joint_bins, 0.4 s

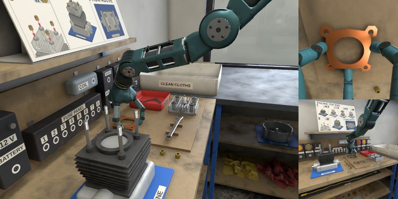R joints -20 36 40 -31 -45 -132, 592 143 863, 0 -2 -100, -98 22 -1, 73, tips 0 -52 152, 46 26 152, -25 14 150. Torso joints 813. Base. Camera 81 627 1231, 58 -72 -37, -79 -62 -4

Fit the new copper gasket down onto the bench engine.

127 120 152 135 114 119 99 128 128 128 129 127 128 128 128 128 128 128 128 128
